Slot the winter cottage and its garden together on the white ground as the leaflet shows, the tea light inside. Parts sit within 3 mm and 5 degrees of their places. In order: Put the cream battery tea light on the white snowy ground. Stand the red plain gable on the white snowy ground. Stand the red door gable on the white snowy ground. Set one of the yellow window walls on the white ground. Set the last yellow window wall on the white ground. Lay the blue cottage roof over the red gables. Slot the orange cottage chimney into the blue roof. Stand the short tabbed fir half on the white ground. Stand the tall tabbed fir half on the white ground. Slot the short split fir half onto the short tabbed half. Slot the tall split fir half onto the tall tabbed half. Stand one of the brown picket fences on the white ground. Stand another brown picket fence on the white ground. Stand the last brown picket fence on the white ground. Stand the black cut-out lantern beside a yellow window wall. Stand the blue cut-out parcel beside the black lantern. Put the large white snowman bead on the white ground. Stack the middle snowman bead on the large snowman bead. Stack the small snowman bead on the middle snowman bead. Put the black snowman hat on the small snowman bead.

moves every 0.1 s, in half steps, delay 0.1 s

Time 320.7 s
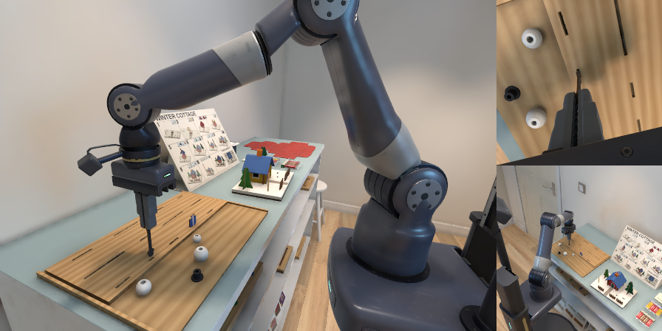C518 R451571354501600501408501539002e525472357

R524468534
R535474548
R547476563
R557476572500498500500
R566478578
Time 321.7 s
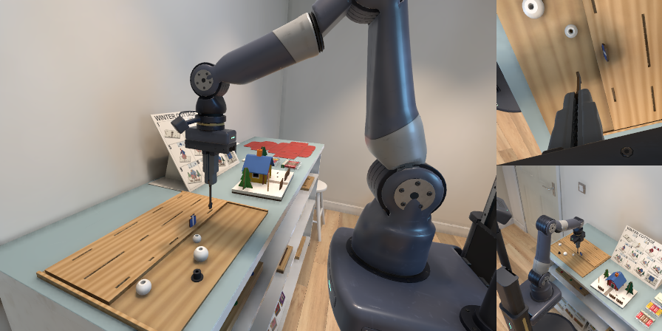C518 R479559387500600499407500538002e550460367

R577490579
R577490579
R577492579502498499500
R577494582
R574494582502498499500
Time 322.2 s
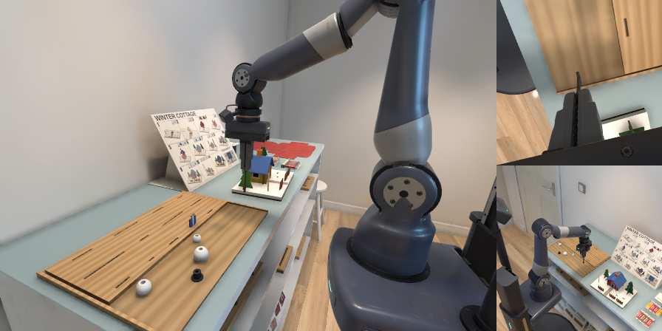C518 R501557408500600499407500536002e563457369

R571496584
R569498588
R565498589502498499500
R561500594
R555502596
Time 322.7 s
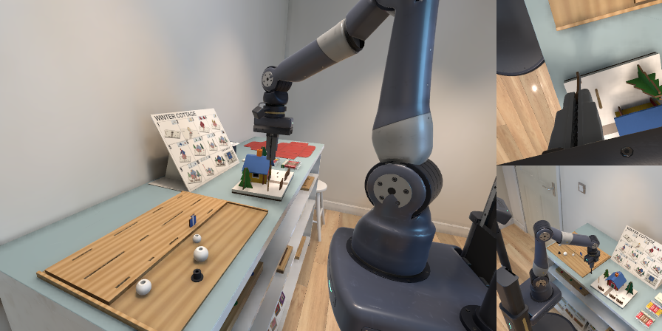C518 R520556431499600499406500535002e567457372

R548506600502498499500
R542508602
R533512607
R524516606502498499500
R513522604500498497500
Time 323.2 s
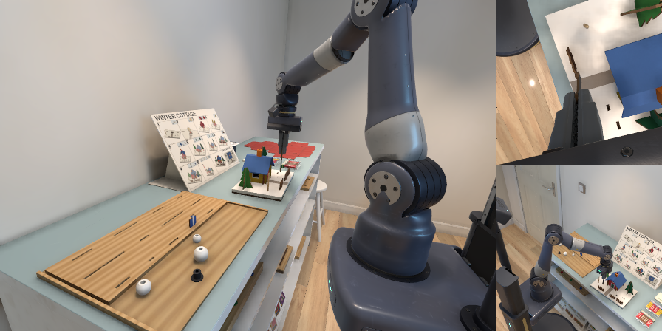C518 R532558458499600499406500534002e564460387

R505526598
R500532581
R497536564
R495536539
R496532521
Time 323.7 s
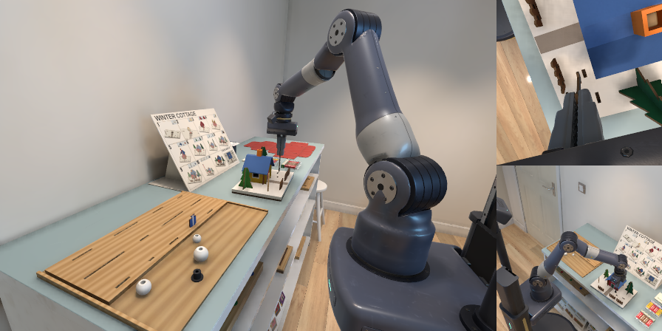C518 R533566480501600499406501533002e559470407

R498518507
hold
R502500499500498500500
hold
hold
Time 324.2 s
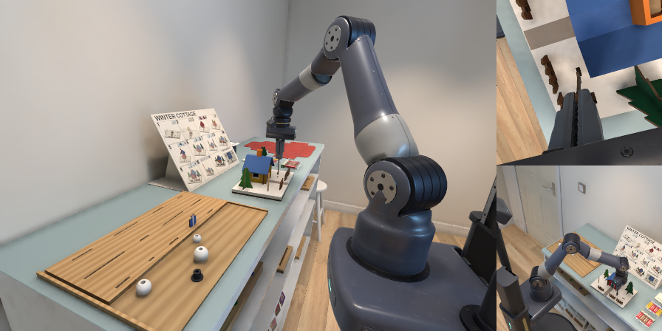C518 R533570481500600499405501533002e558473411

hold
hold
R499498496
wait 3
R499506498
R499512498
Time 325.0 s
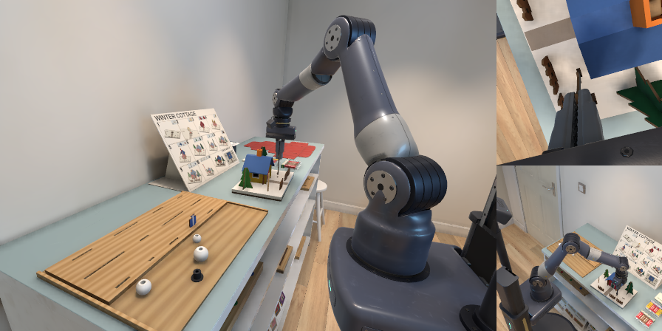C518 R533570481501600499405501533002e558473411

R500512500
R500510500
R502512499
R502514499
R502510499
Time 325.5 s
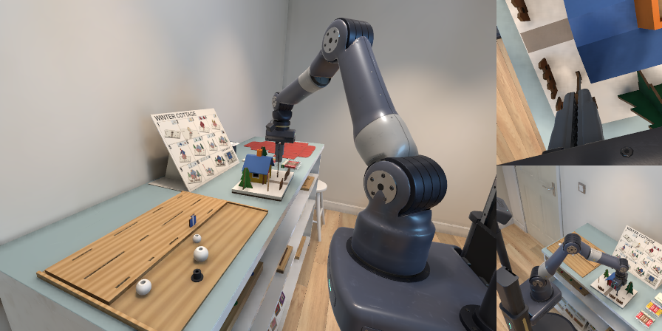C518 R532573481501600499405501532002e558474412

hold
hold
R500502497500500500510
R499502498500500500506
hold
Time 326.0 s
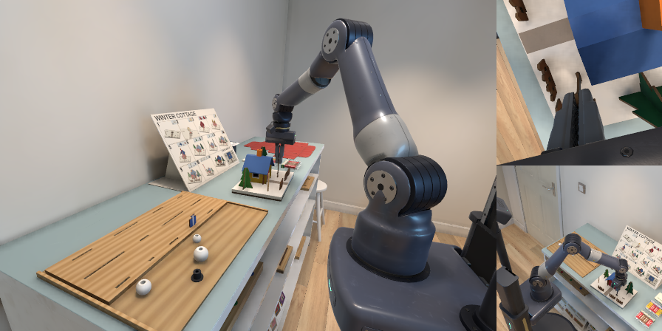C518 R532575481500600499405501532007e558474412

hold
R502486499
R502464499
R499448488500498500500
R492442473500490500500
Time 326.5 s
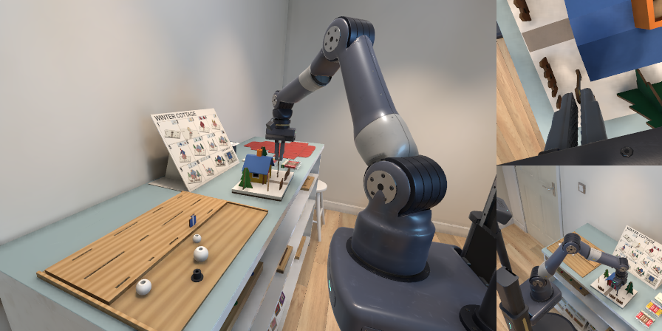C518 R532570481500600499405501532007e558473411

R483450450500480500538
R474466424500470500500
R466484408501464502500
R462494406501462502500
R460500407500462500500
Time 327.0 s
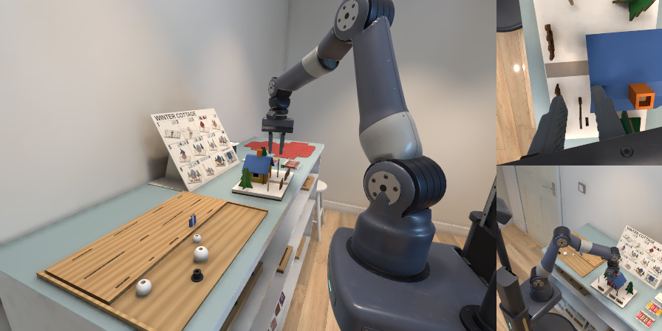C518 R525561463500600500400500508033e559465397

R457506409500462500500
R452508410500462500500
R450510410497462500500
R448512411498462501500
R447514412498462501500
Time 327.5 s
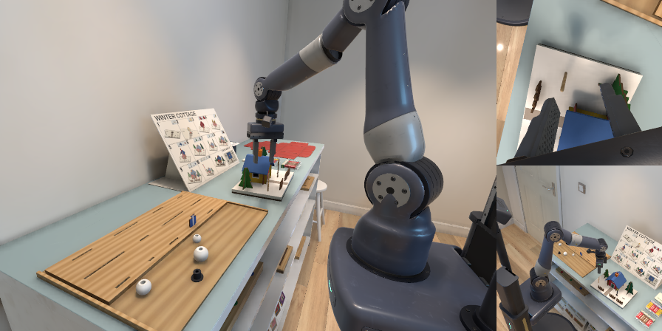C518 R514562441500600500403500475045e559460384

R443514415500462500500
R439516416500462500500
R435516417498462501500
R435518417498462501500
R431520419498462501500
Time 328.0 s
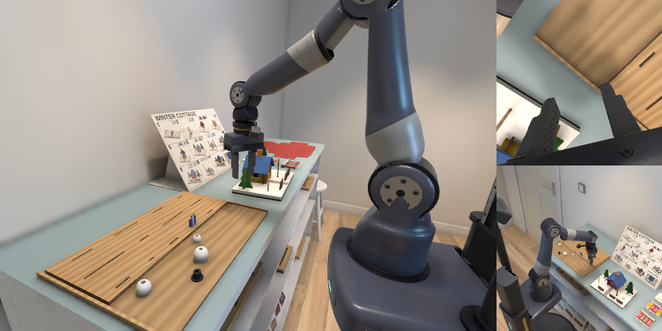C518 R495567416500600500421500439045e554460377

R427522420498462501500
R427524423499464498500
R426524426499464498500
R432524436498468501500
R440522446498472501500
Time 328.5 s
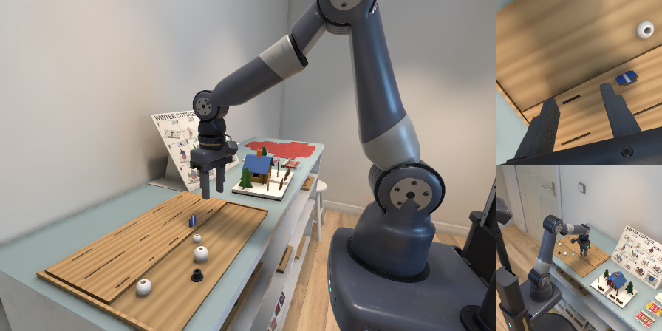C518 R475573395501600500446501416045e541464373

R452522459498478501500
R467522470498484501500
R482514484500492500500
R492506493500496500500
hold
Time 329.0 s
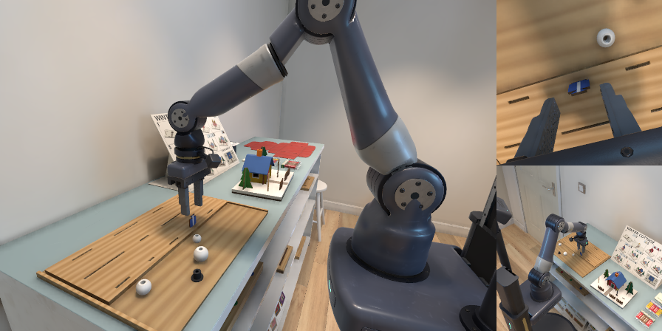C518 R465579386501600500460501408045e531469371

hold
hold
hold
R502498503
hold
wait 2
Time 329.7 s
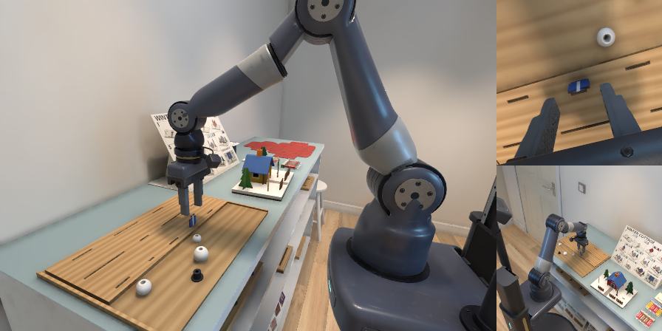C518 R465579386501600500461500408045e530469371

R503518500
R504536502
R504538502
R501530502
R503522500
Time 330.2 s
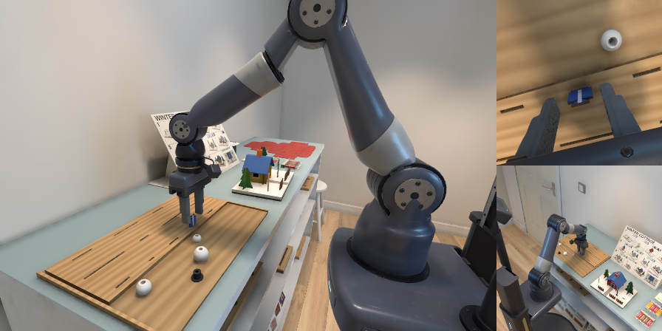C518 R465585387501600500461500408045e528471372

R503514500
hold
R500500500
R500498500500500500460
R503500500500500500460
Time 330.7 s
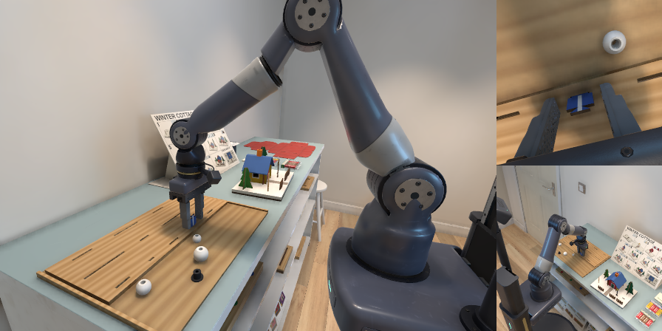C518 R465588387501600500461500408045e526472372

R503500500500500500460
R501498502500500500464
hold
hold
hold
R501492502
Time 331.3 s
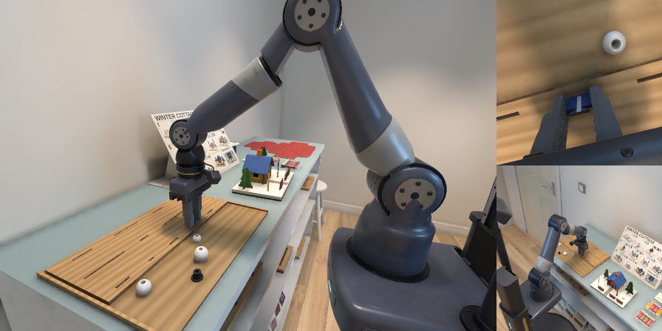C518 R465588387502600500461500408025e526472372

R501484502
R501480502
R503480500
R502486499
hold
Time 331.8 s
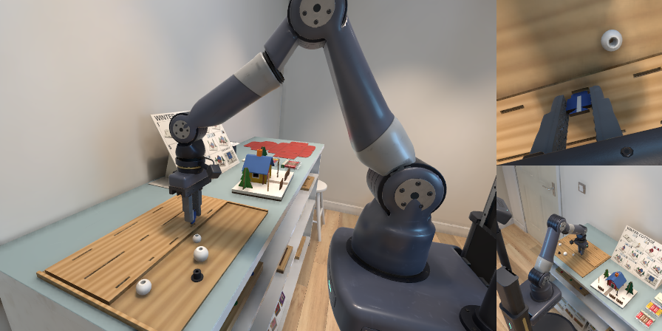C518 R466584387501600500460501408025e528471372

hold
hold
R504482505
R509466511
R517454525
R525452539
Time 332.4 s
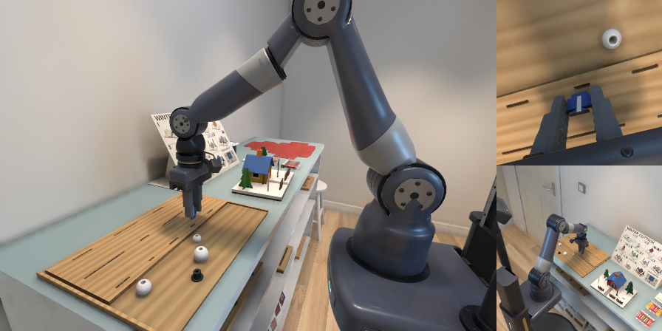C518 R466581388501600500461501408025e530469372

R535448554
R543448568501498502500
R550448577
R554450582500498500500
R555454586500498500500
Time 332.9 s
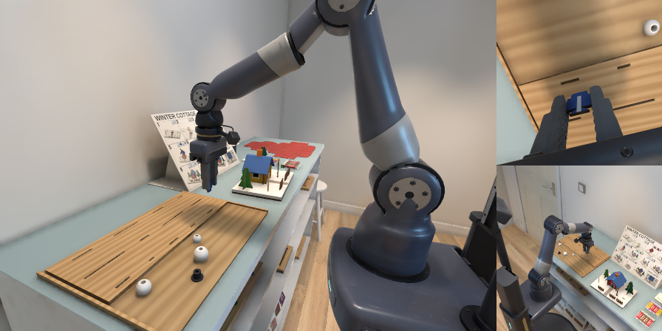C518 R476567403500600500461500408025e542464375

R556458588
R558462590
R558466590502498499500
R557470592
R557474592502498499500
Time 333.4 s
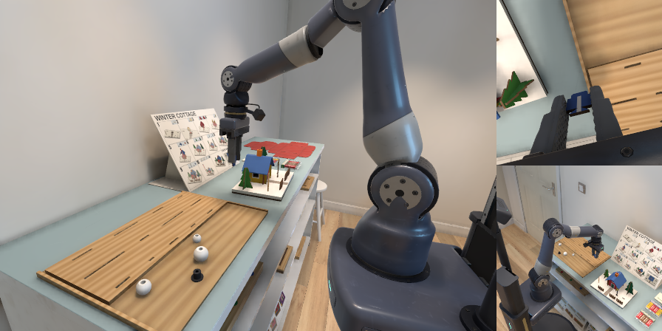C518 R490557424500600499462499407025e552461380

R557478592
R560482593502498499500
R560488593
R558492594502498499500
R558498594
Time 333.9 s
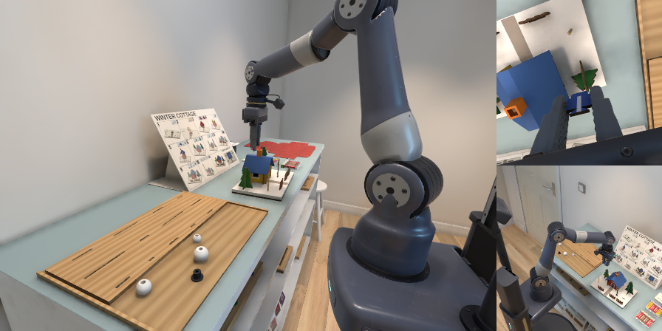C518 R508550452500600499464499407025e556463389

R559508591500498500500
R558518590
R558530590502498499500
R553544583502498499500
R548558574
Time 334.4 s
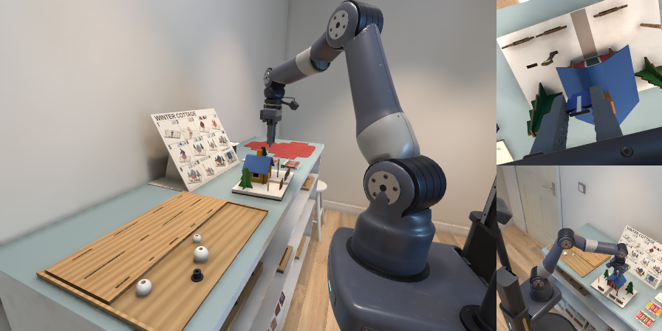C518 R524554477500600499466499406025e557469404

R540574560
R529584546502498499500
R519580531
R510570515
R505554506
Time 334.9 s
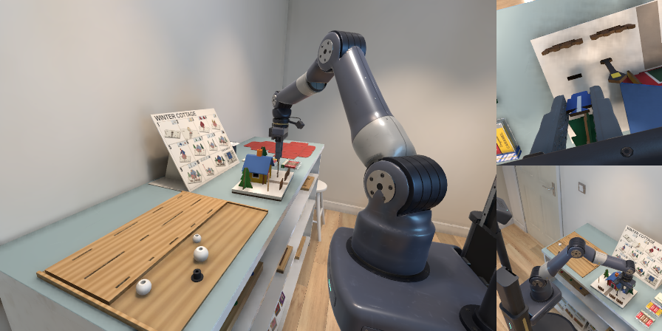C518 R534574492500600499468499405025e557480419

R503540500
R502522499
hold
hold
hold
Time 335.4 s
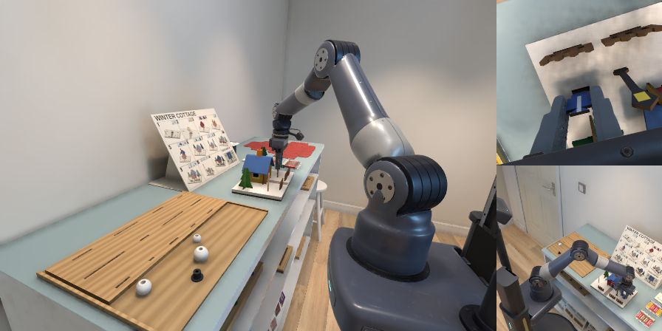C518 R534583493501600499467499405025e557483423

hold
R499498496
hold
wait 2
R499504498
R499510498
